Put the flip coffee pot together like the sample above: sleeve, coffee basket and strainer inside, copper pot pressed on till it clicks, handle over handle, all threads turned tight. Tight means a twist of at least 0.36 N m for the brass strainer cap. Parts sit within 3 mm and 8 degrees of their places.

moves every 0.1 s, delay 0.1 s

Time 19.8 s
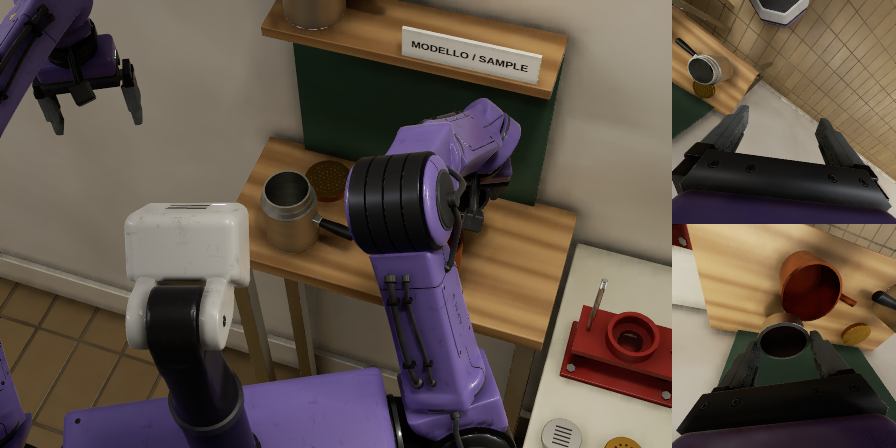C554 R528784463498595531400501491070e502683384 L406741465500600500401500488094e386692384

R423487509499488500500e497496490
R422490510500488501500e502498496
R423491511500487501500e503500502
R422493510500487501500e503503507
R423494510500487501500e503505513
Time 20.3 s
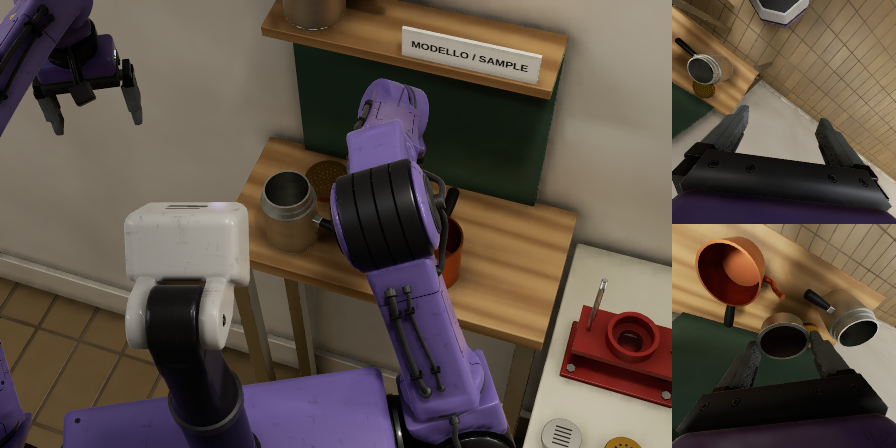C554 R497779468493595529403501474070e499682380 L406741465500600500401500488094e386692384

R425498510500488501500e500508518
R430502509500489501500e496511521
R441506507500491501500e495512520
R455507506501493501500e496511517
R473505504e499507512
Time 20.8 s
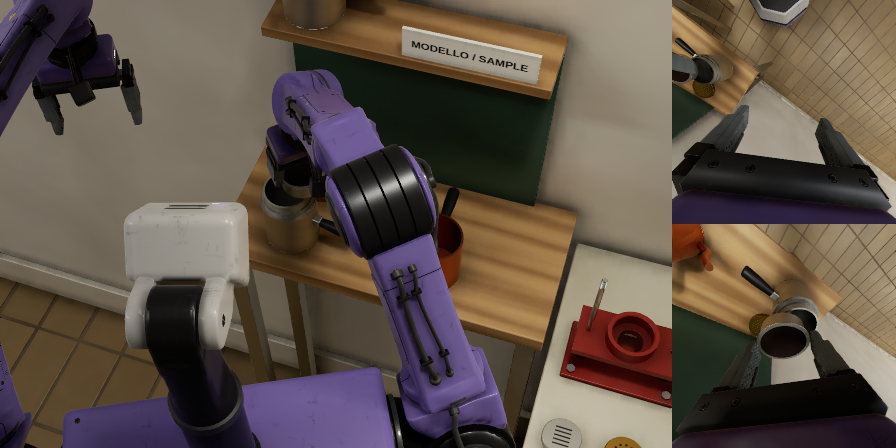C554 R469779473488595527409500460070e498686386 L406741465500600500401500488094e386692384

R487502502
hold
hold
hold
hold
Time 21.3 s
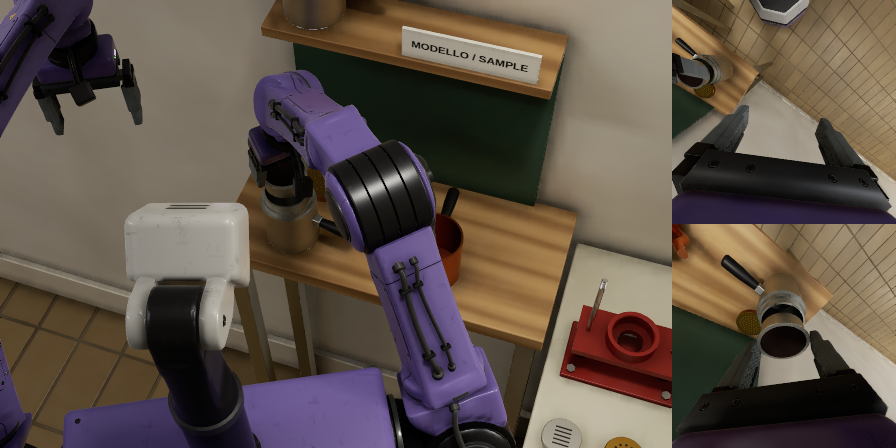C554 R464780474487595528410500457070e498688389 L406741465500600500401500488094e386692384

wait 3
R500501499
R500503498499500501500
R500505497
R501506497
R501507498
R500507499
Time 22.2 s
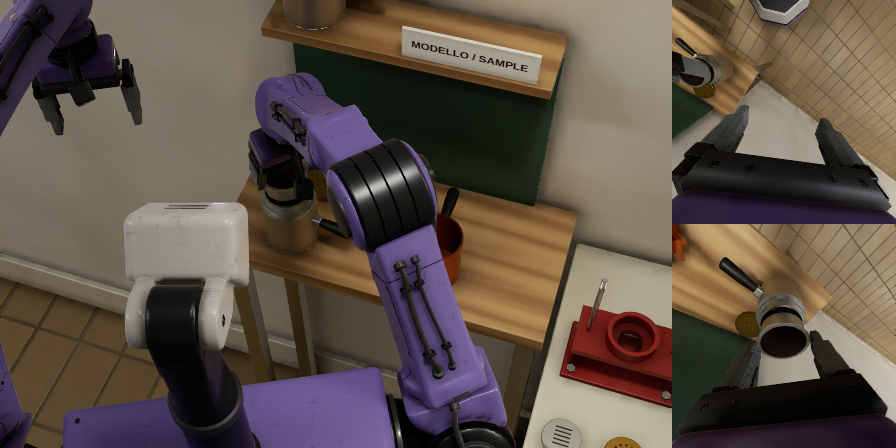C554 R464781473486595527410499457070e498688390 L406741465500600500401500488094e386692384

R500507500
R500507500
R500507500
R500507500
R500507500
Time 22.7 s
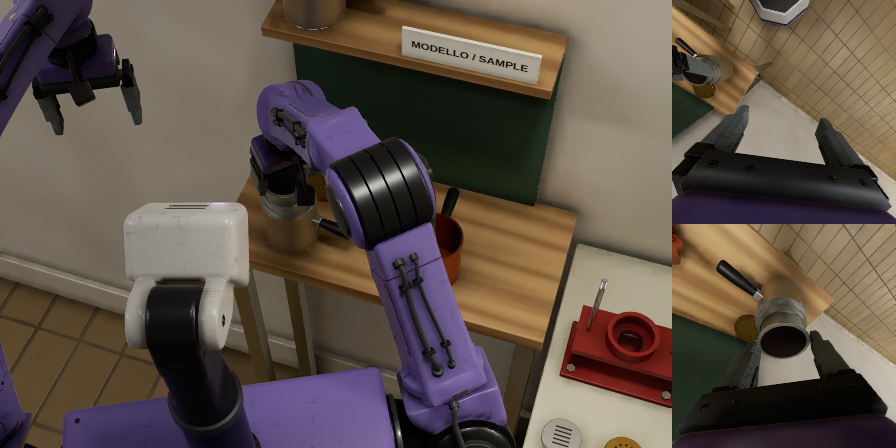C554 R464784473486595527410499457070e498688391 L406741465500600500401500488094e386692384

R500507500
R500507500
R500507500
R500507500
R500507500
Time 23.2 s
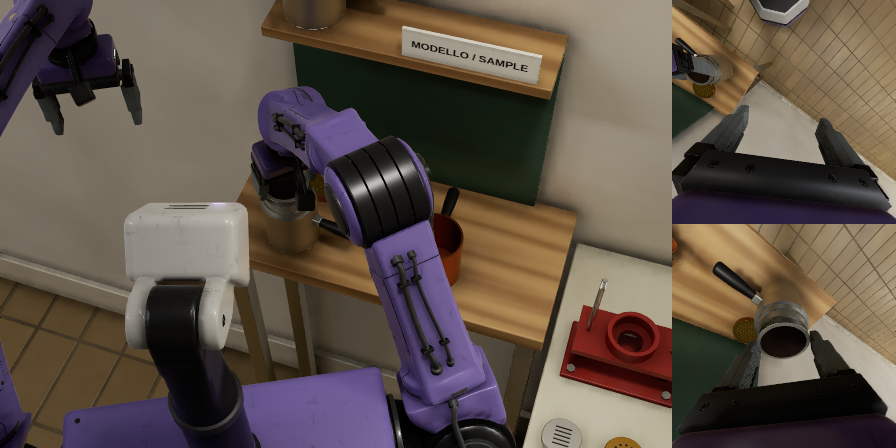C554 R464787473486595527410499457070e497689392 L406741465500600500401500488094e386692384

R500506499
hold
hold
R500500500
R500500500
hold
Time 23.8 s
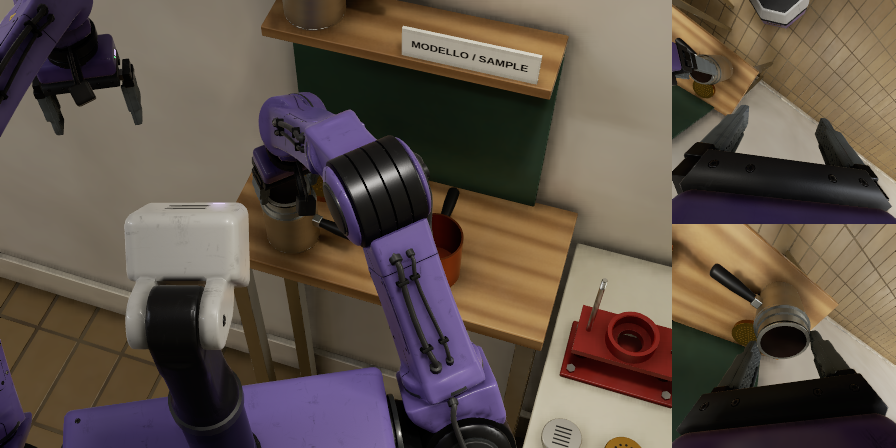C554 R464790473486595527410499457070e497690393 L406741465500600500401500488094e386692384

R500500500500500500524
hold
hold
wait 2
R500494499 L505506500502505496500
R500488499 L510515500505511490500
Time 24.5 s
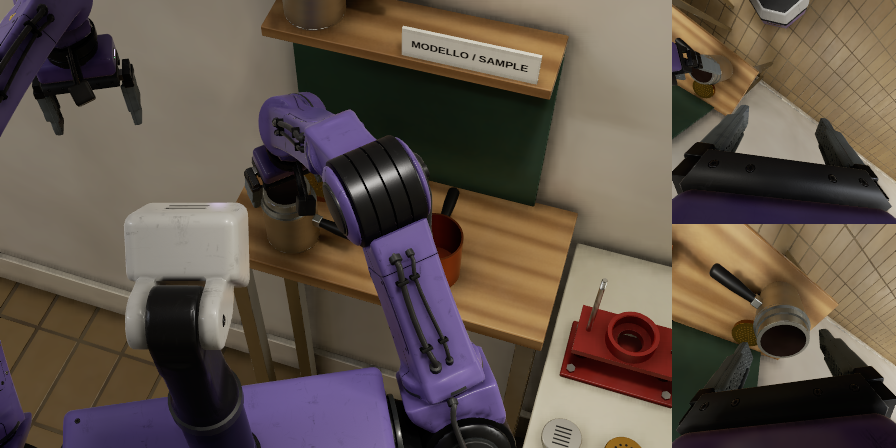C554 R464790473486595527410499457094e497690393 L406741465500600500401500488094e386692384

R496487508500502500500 L518526500510519482500
R491491521500505499500 L524535500514526476500
R487509535499509498500e487525526 L528540500519530472500
R487528544499511498500e488539539 L529542501523531471500
R497545546497511497500e492548546 L530542501527530472500
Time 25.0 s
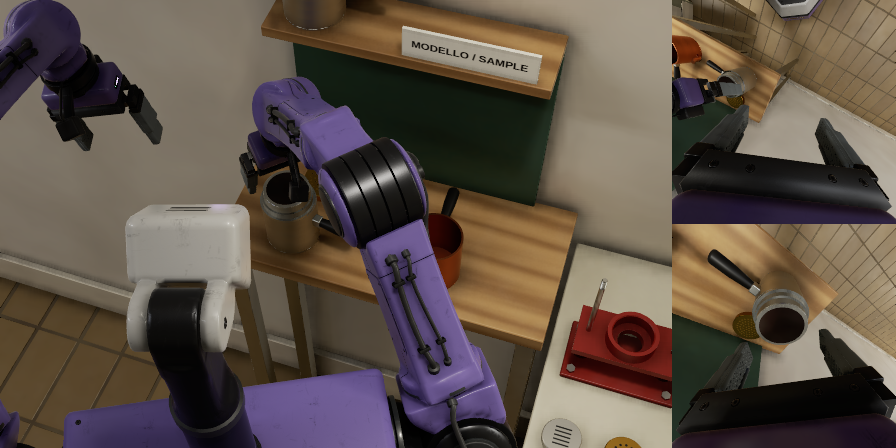C554 R462786478488595528408500462094e495692395 L413751464525596509404524515094e372693381

R510551545496511497500 L531541500529529473500
R528546537493508497500 L531539499532527475500
R542538528490505498500 L530538498534525475500
R546526518491502498500 L529538498537522476500
R541518509493500498500 L528538498539520477500
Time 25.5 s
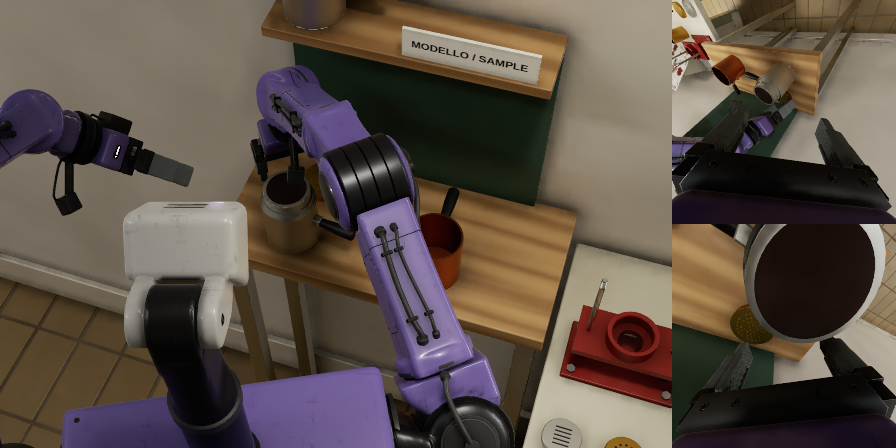C554 R468804494495598520403501474094e496712413 L426768464566571523434540564094e348712380

R527510503496499499500 L526537499541516477500
Re508502503 L523536498541513478500e481596498
R504501499 L519533498538509481500e492586498
L515528499532506484500
L509519500522502489500
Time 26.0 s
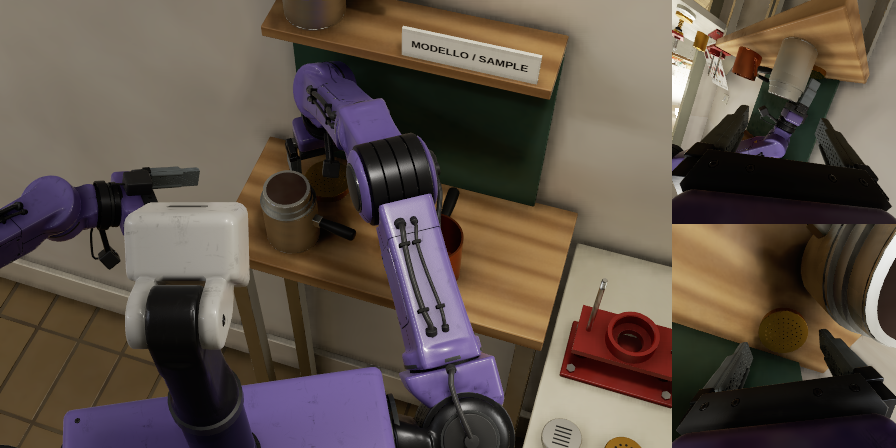C554 R479809496496599514404500474094e502716417 L437783463590530531464514592094e337747381

hold
hold
L500501499501500499500
hold
hold
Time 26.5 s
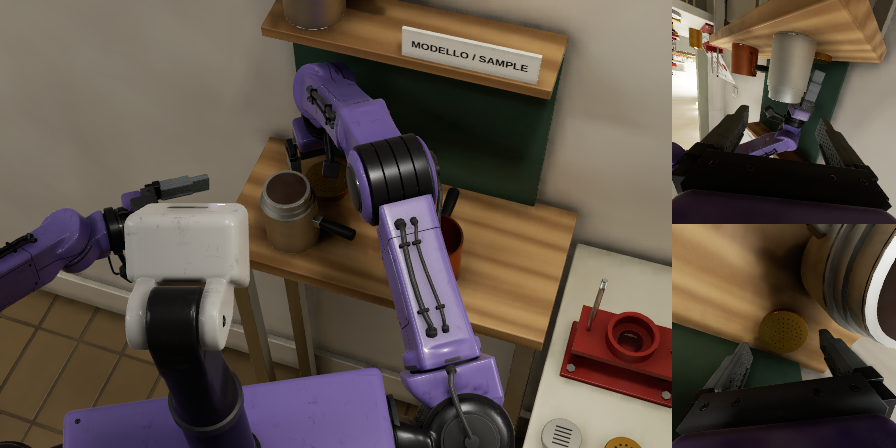C554 R479809496496599514404500474094e502716417 L439788463593514533466500594094e338760380

R500505501
R500510501
R500517502
R500521502
R500520502
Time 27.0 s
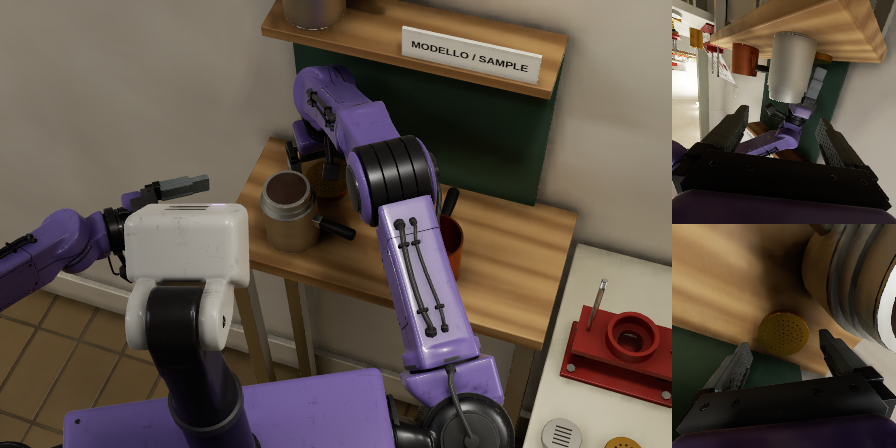C554 R479811496496599513404500474094e502718418 L439788463593514533467500594094e338760380

R500517502
R500510501
hold
R500501500
hold
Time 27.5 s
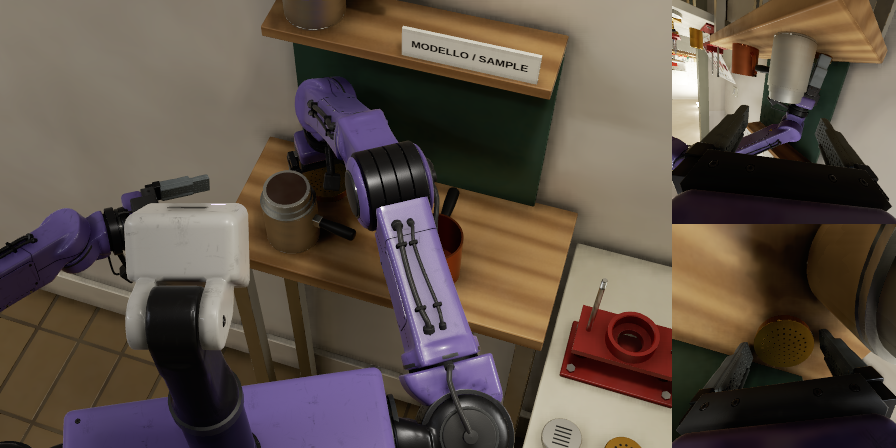C554 R479818497496599513404500474094e501722419 L439788463593514533467500594094e338760380

R500500500
hold
R500500500500500500479
hold
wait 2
R500495500
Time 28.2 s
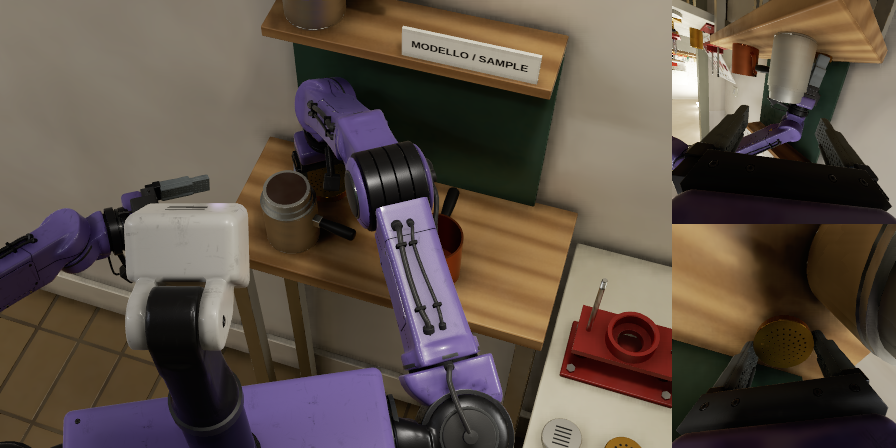C554 R479818497496599513404500474078e501722419 L439788463593514533467500594094e338760380

R500488500500500500493
R492480500500500500504
R479474499
R462473497500499499500
R448476496500498499500 L500500500
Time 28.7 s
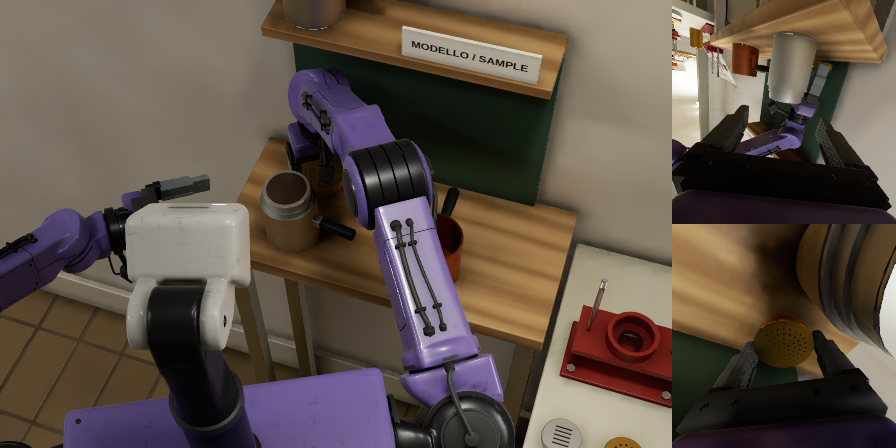C554 R475812497496599514404500474078e500720418 L439788463593514533467500594094e338760380

R440479492
R438480488500498500500
R442475485500497501500e480504493
R448467484500496501500e488501495
R460458484500493501500e494492495
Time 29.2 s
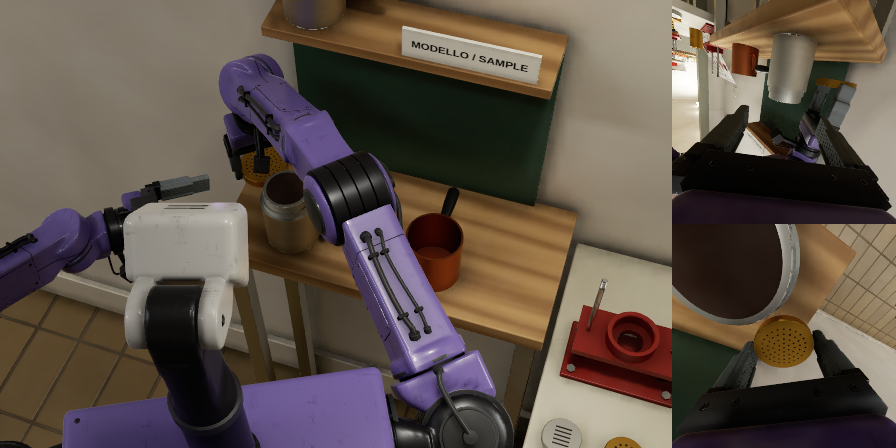C554 R451802494496599513404501470078e490722415 L439788463593514533467500594094e338760380

R473449485500490500500e499484492
R490448482500483500500e508469489
R507452475499475500500e521455485
R522465469499467500500
R533481466499460500500
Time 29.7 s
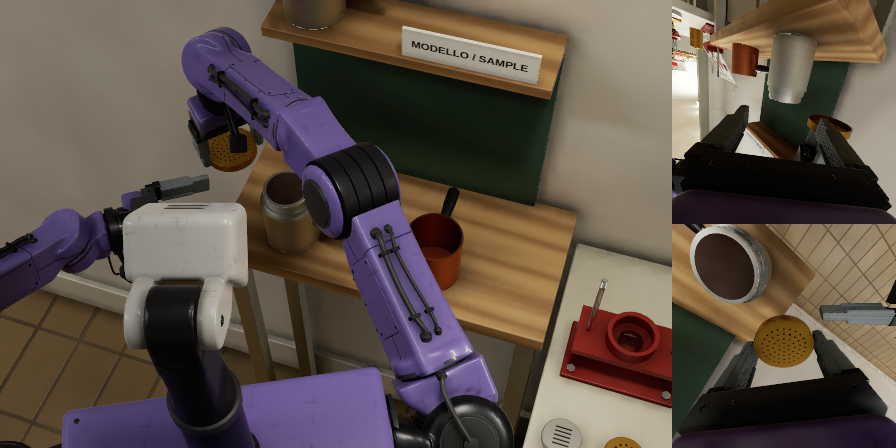C554 R444783487494599513413501450078e491714411 L439788463593514533467500594094e338760380

R539497467499455500500
R542509470499453500500
R540516476499456500500
R535518483499463500500
R526515490499474500500
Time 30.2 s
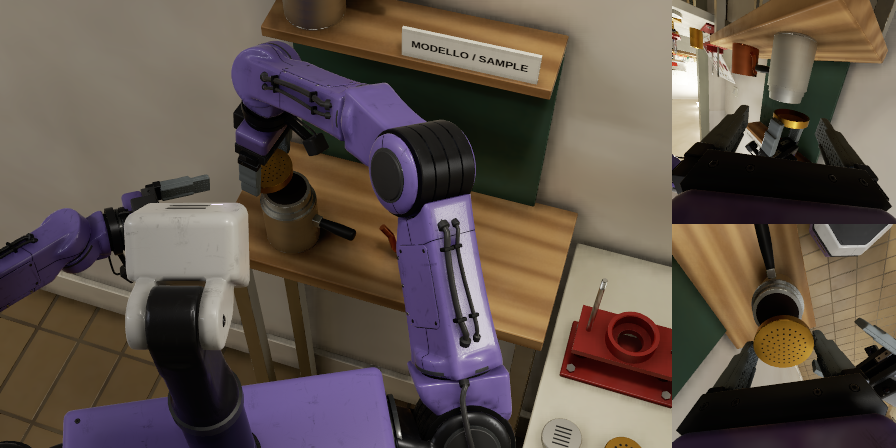C554 R459783474488599506458501409078e509699407 L439788463593514533467500594094e338760380

R515510495500485500500
hold
hold
hold
hold
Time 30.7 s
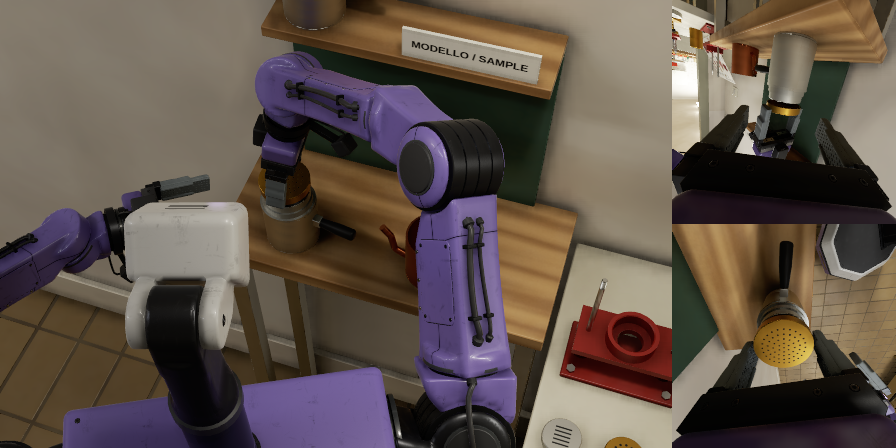C554 R464786472487599504475500403078e517699408 L439788463593514533467500594094e338760380

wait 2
L503502502
L509507504
L519514509
L528521513
L531523515
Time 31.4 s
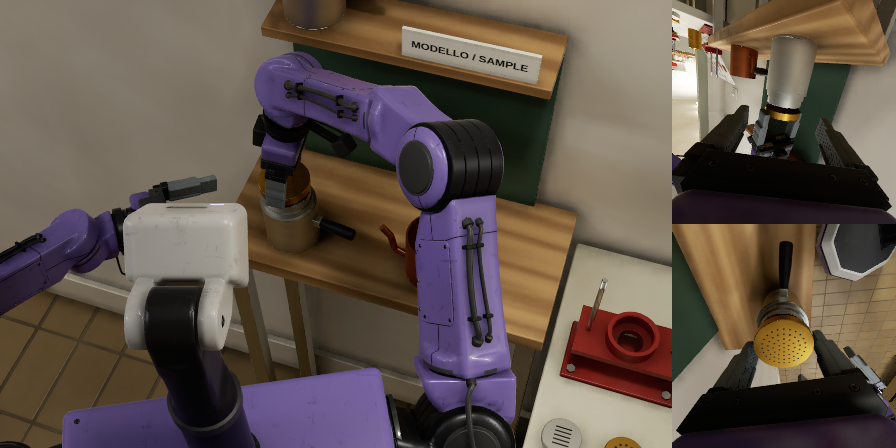C554 R464786472487599504474501403078e517699408 L443790464593514533467500594094e340761382

L528522514
L520516510
L511509505
hold
hold
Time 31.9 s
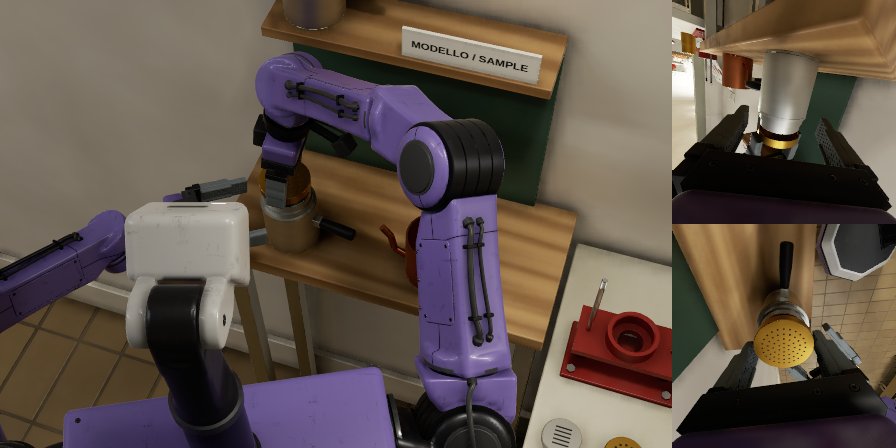C554 R464786472487599504474500403078e517699408 L452798468593514533467500594094e348767389

hold
hold
L505500502
L510501504
L518502507
L523503508
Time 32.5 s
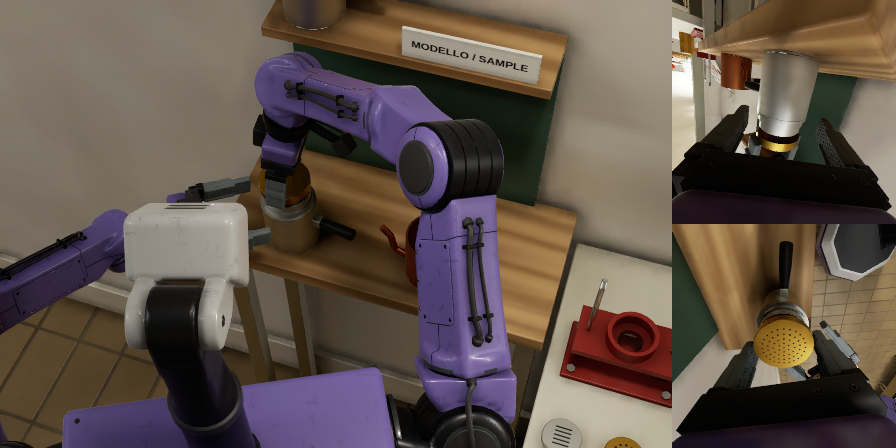C554 R464786472487599504474500403078e517699408 L454798469593514533467500594094e349767390

L526504510
L526504510
L523503509
L518502507
L512501504
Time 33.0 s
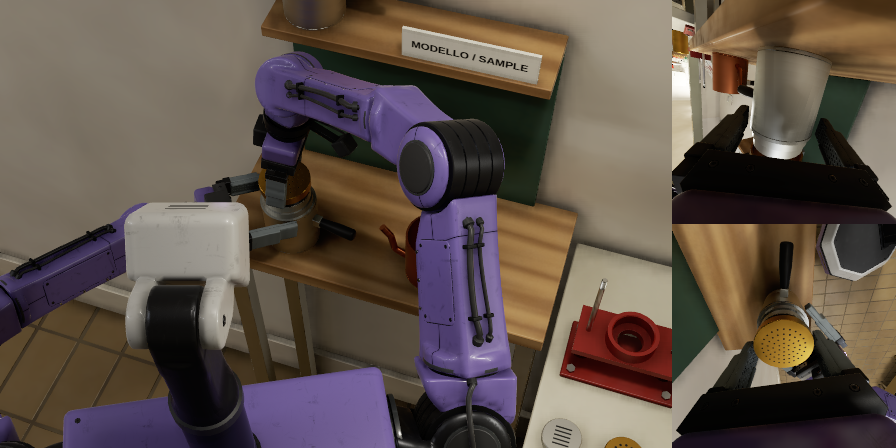C554 R464786472487599504474500403078e517699408 L464799473593514533467500594094e357769395

hold
hold
hold
L500500500500500500460
L500500500500500500460
L500500500500500500460
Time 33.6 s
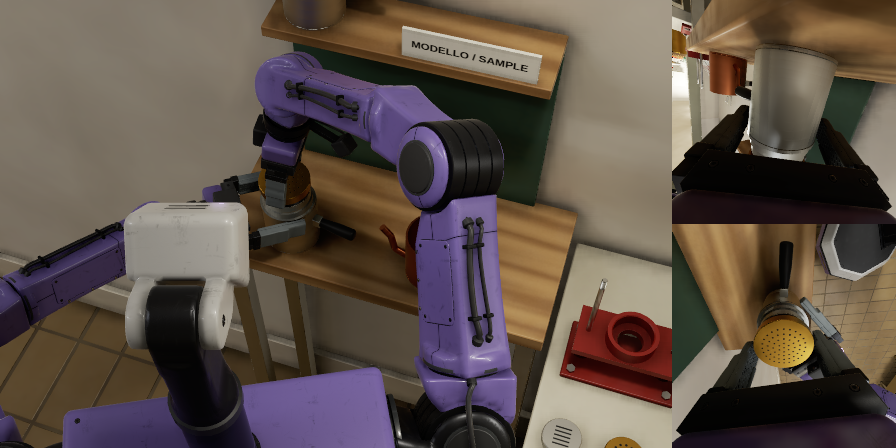C554 R464786472487599504474500403078e517699408 L466800473593514533467500594089e359770397

L500500500500500500490
L500500500500500500490
L500500500500500500490
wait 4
R500501500
R501503501
R501504501500500499500
R501505501
R500506500
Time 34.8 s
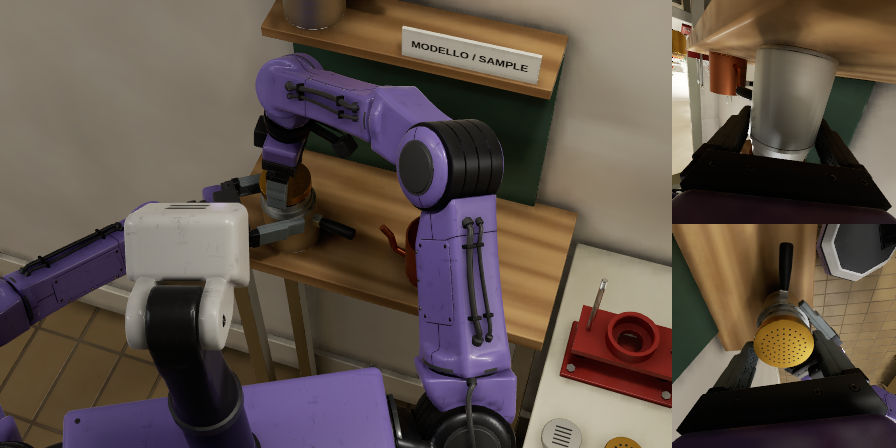C554 R464787473487599504474500403078e517699408 L466800473593514533467500594085e359770397

R500506500
R500506500
R500506500
R500505500
hold
